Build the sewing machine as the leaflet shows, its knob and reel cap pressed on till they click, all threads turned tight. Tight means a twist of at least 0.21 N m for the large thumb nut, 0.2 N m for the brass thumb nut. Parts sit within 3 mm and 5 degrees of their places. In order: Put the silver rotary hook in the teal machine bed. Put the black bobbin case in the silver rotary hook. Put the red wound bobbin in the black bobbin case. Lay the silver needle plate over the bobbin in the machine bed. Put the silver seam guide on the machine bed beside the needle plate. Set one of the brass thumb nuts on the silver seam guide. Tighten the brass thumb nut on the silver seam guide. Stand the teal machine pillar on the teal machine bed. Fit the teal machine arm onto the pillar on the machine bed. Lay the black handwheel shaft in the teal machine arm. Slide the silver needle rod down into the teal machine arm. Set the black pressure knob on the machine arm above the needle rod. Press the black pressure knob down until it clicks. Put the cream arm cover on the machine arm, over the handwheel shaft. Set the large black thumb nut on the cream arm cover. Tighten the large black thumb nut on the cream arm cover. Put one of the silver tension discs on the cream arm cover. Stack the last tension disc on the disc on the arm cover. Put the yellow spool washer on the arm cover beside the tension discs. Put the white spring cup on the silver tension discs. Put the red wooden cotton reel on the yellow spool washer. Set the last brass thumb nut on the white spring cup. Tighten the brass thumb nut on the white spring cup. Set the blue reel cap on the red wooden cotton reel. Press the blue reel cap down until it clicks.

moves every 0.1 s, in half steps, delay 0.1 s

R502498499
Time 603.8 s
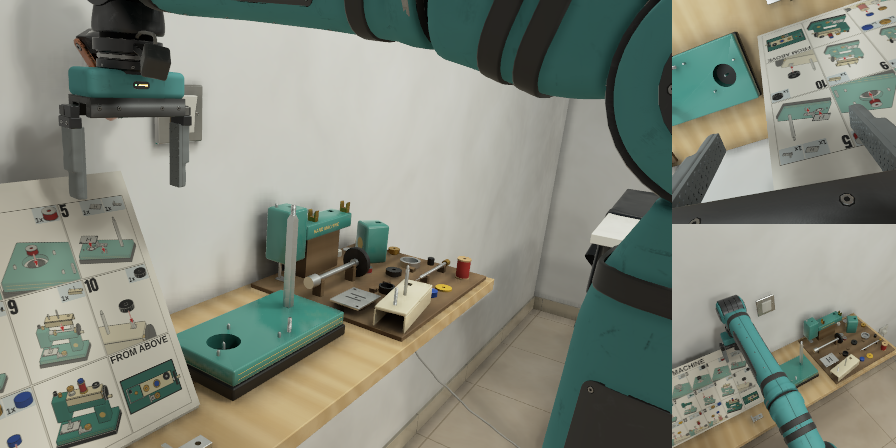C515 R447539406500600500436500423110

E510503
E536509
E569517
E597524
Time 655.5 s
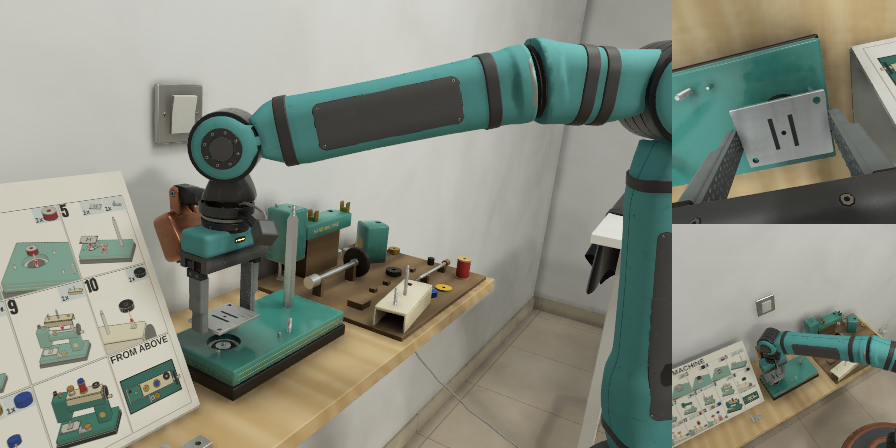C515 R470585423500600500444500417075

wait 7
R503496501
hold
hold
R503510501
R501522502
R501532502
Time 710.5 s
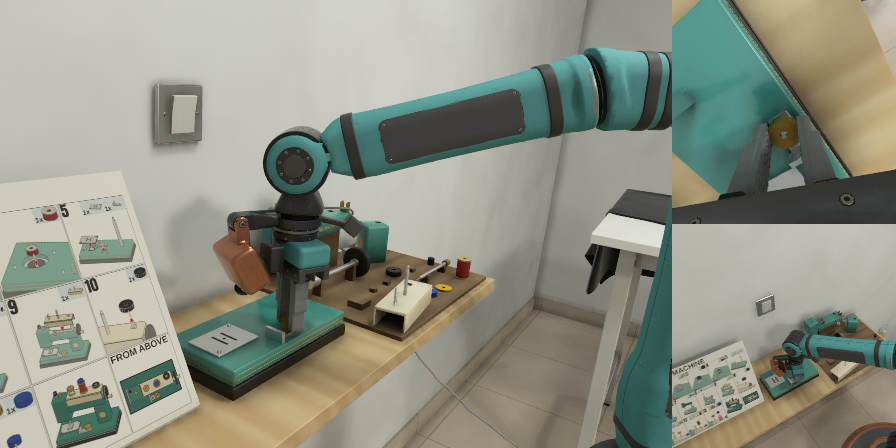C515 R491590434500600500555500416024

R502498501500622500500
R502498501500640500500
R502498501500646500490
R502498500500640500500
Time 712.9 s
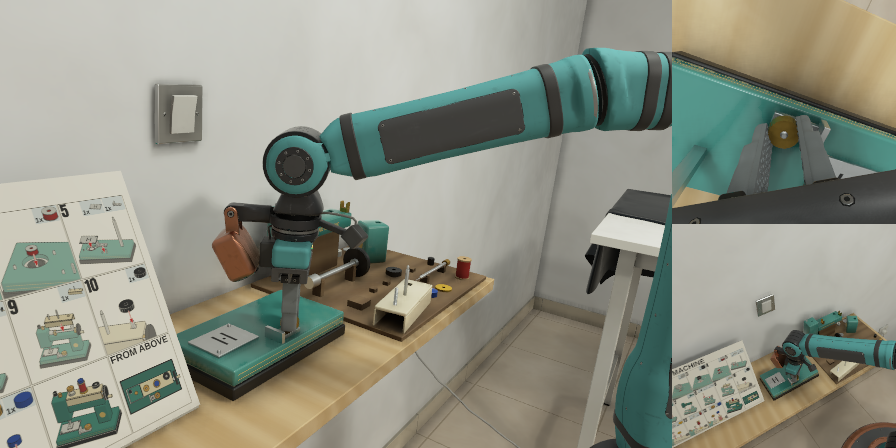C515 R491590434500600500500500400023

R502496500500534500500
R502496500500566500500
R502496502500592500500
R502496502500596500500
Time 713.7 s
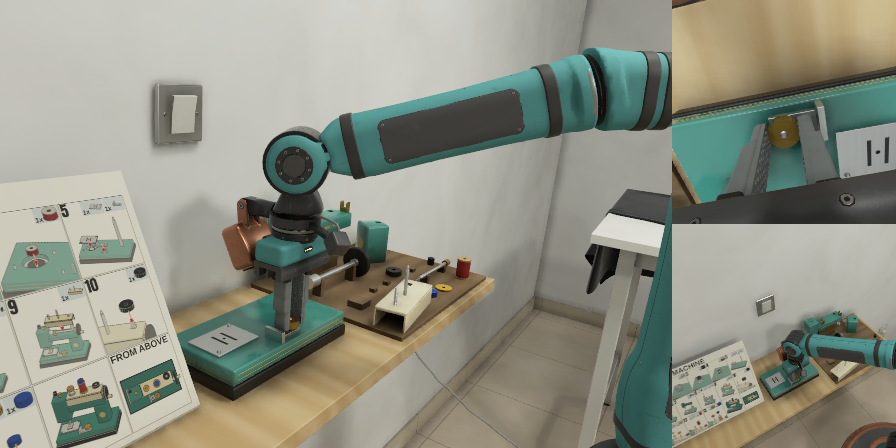C515 R491590434500600500446500416025

hold
hold
R503498501501462502510
R503498501501424502505
R503498501500392500500
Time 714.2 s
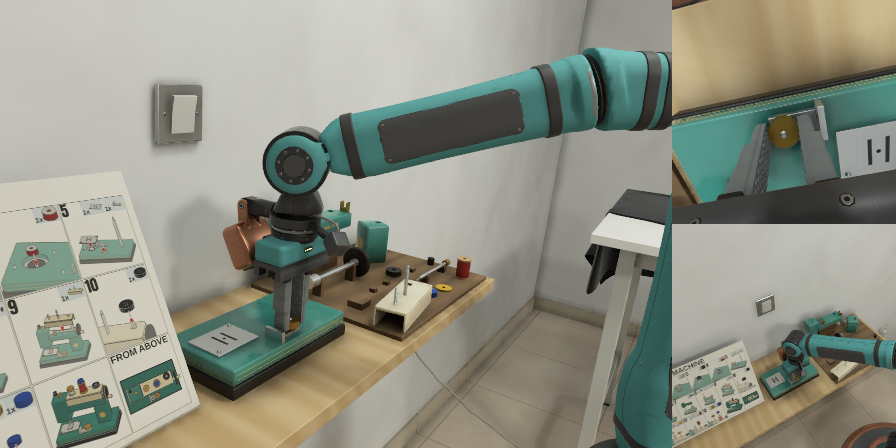C515 R491590435500600500448500415025

R503496501500380500500
R502496501500376500500
R504496502500374500500
R504496500500374500500
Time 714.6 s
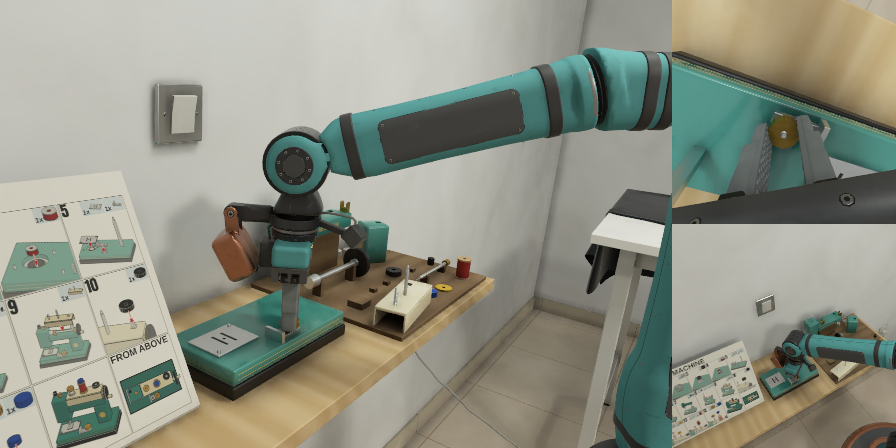C515 R491590435500600500517500401030

R502498501500374500500
R503498499500374500500
R502498501500382500500
R503496500500414500500
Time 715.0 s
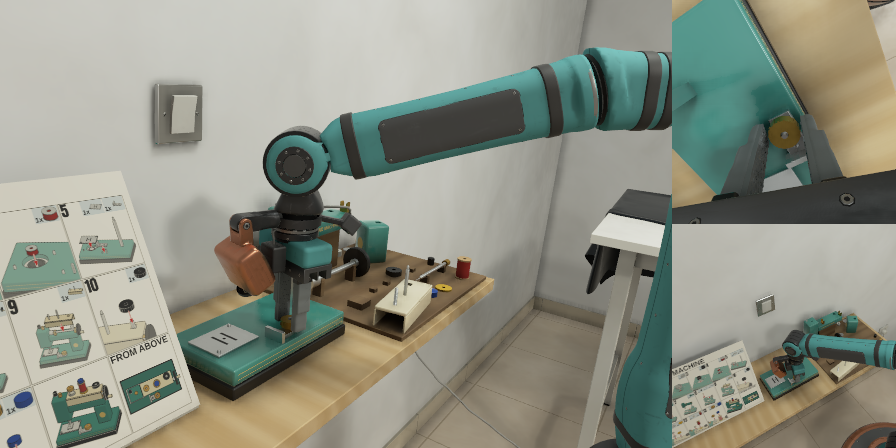C515 R491590435500600500571500430030

R503496501500460500482
R502498499498526501500
R502498499498582501500
R503498501500618500500
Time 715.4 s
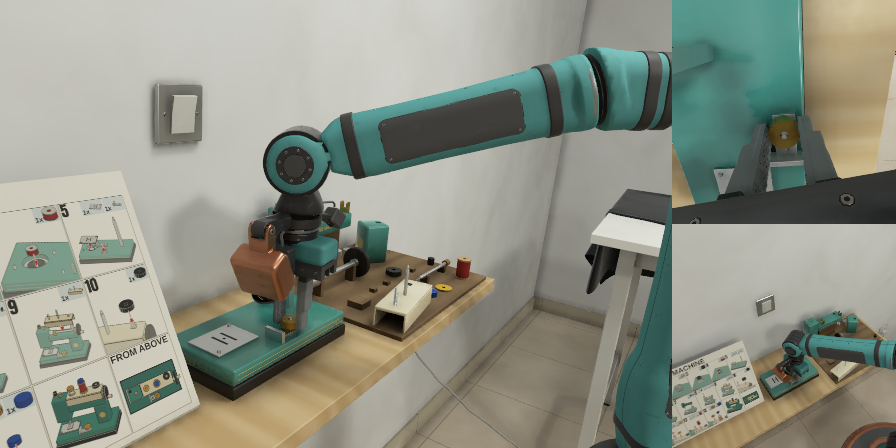C515 R491590435500600500587500451025

R503498501500634500500
R503498500500638500500
R502498501500634500500
R502498501500598500500
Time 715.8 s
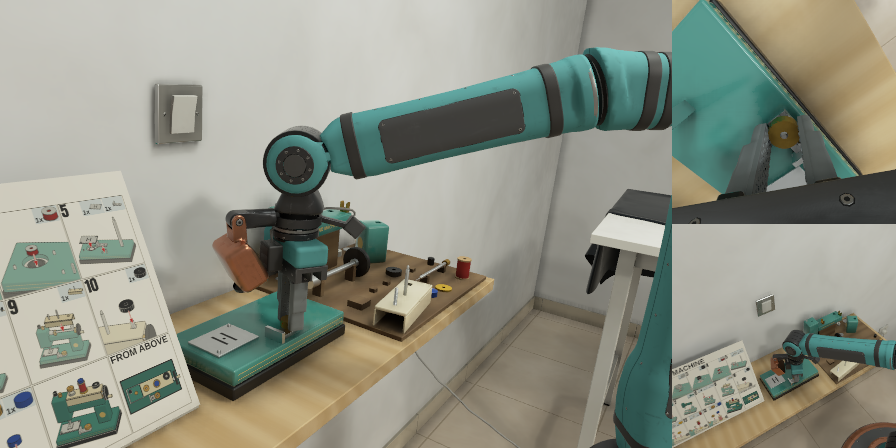C515 R491590434500600500532500405026

R502498500500556500500
hold
hold
hold
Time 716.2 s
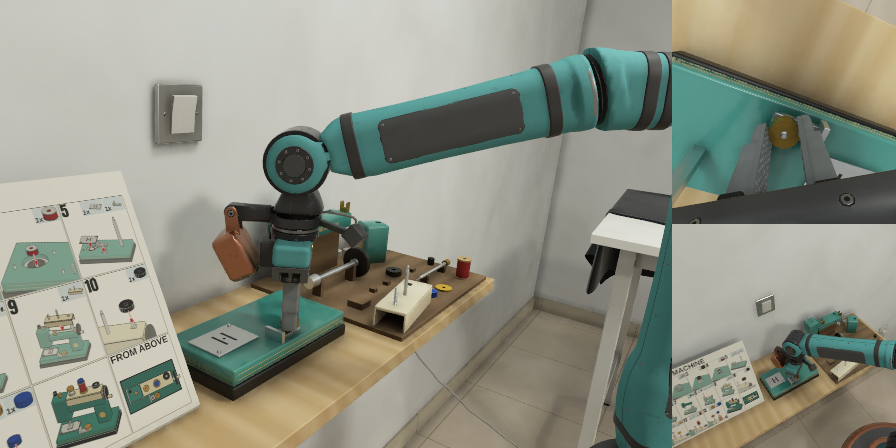C515 R491590434500600500499500400024

hold
R502498500502532500500
R502498500502564500500
R502498502500590500500
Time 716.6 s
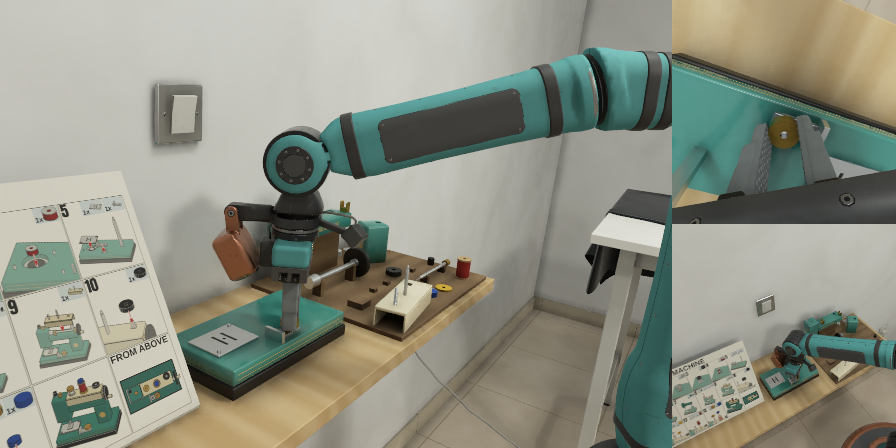C515 R491590434500600500491500400024

R502498502500594502500
R502496501501572502500
R503496501500542500500
hold
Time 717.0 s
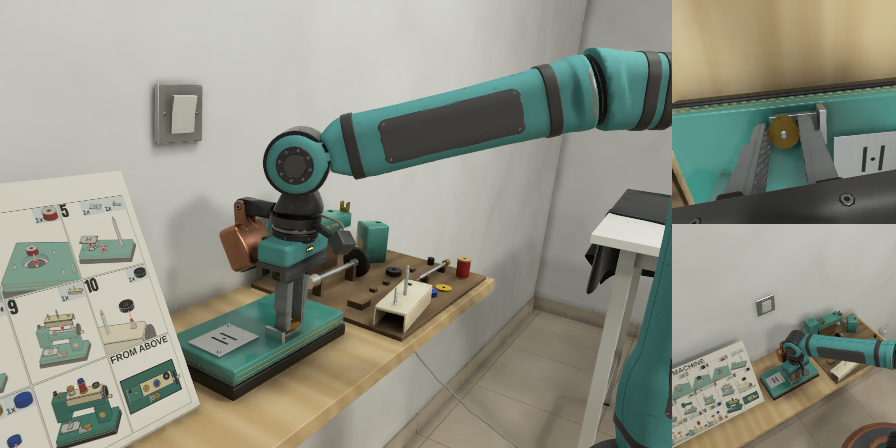C515 R491590434500600500448500414026

R503496501500506500500
hold
hold
R503496501500500500510
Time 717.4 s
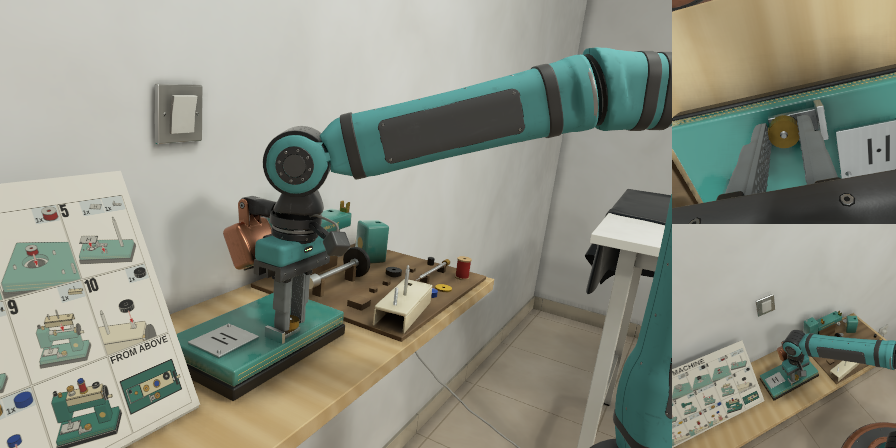C515 R491590434500600500445500417025

R503496501500500500505
hold
hold
hold
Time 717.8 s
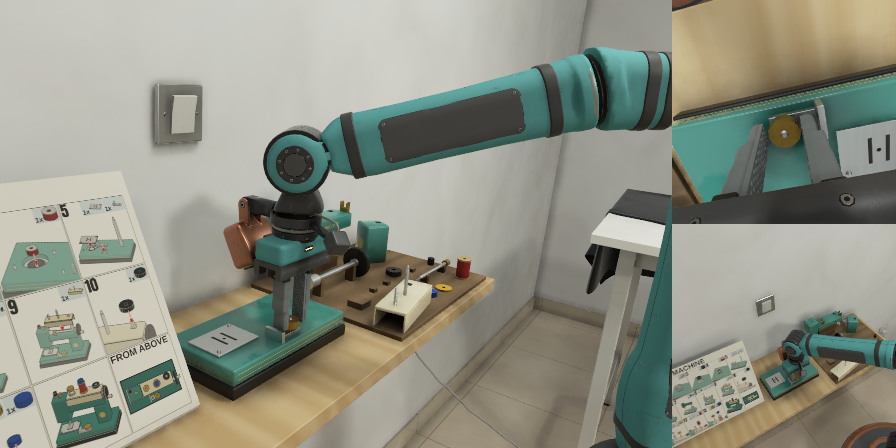C515 R491590435500600500445500417030

hold
R503480501
R503460501500498500500
R503426501499490498500
R504398502498478497536
R510378512496458491500
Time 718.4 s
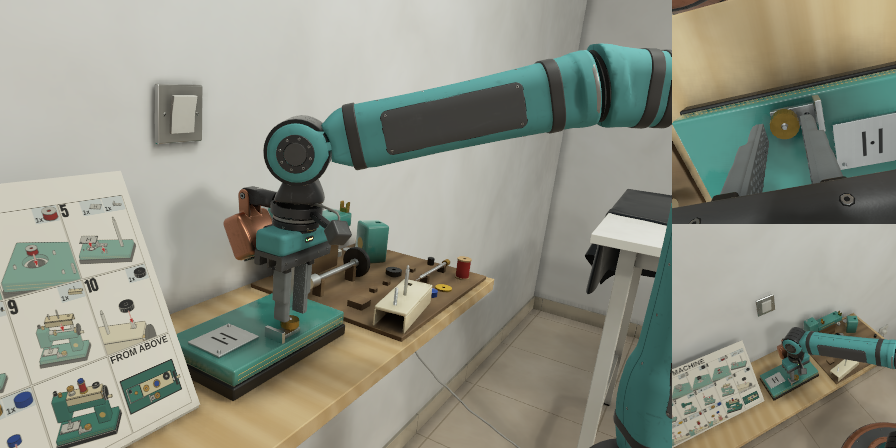C515 R491583435500600500447500415030

R516370527495440487500
R525380552495426482500
R533396575496420480500
R542420600498418480500
